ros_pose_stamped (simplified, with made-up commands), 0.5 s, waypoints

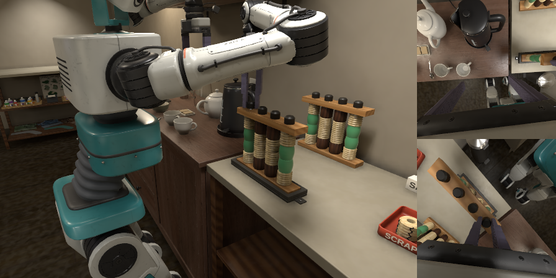R 420 -146 225, 0 0 -100, -58 82 0, 27. L 400 141 314, 0 0 -100, 0 -100 0, 128. Base. Camera -153 -771 443, 51 78 -37, 83 -56 -2
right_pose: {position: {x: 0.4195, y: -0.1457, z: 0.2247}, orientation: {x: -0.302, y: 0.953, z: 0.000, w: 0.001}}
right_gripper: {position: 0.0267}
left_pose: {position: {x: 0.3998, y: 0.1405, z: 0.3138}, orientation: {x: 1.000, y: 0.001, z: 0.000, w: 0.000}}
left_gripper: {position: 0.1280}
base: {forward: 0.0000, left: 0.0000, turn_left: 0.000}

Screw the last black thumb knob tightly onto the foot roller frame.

right_pose: {position: {x: 0.4195, y: -0.1457, z: 0.2237}, orientation: {x: -0.017, y: 1.000, z: -0.001, w: 0.001}}
right_gripper: {position: 0.0001}
left_pose: {position: {x: 0.3996, y: 0.1406, z: 0.3138}, orientation: {x: 1.000, y: 0.001, z: 0.000, w: 0.000}}
base: {forward: -0.0002, left: 0.0000, turn_left: 0.000}
